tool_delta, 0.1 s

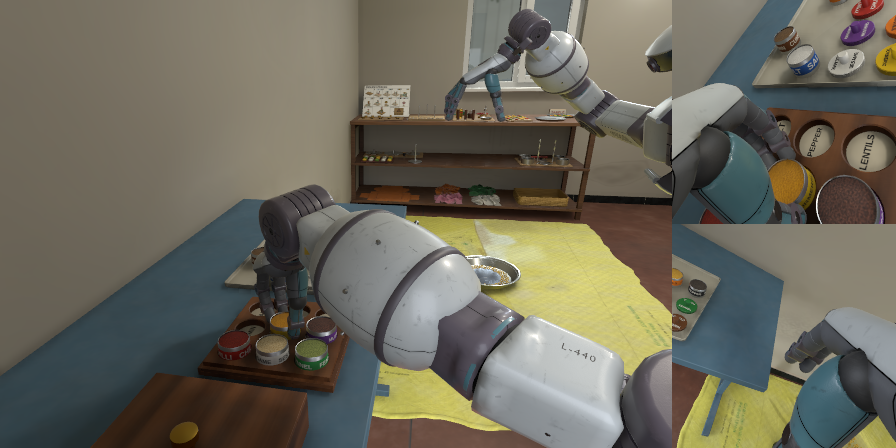R 397 148 1272, 0 100 0, -91 0 41, 119, tips 21 -14 152, 30 130 154, 6 130 155. L -99 417 648, 0 100 0, 55 0 -84, 44, tips 21 -25 153, 34 -89 155, 9 -90 154. Base. Camera 1265, -1 35 94, 100 2 0

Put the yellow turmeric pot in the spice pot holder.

R500500500 L500500502500500500485t501483497i499510498m500507498
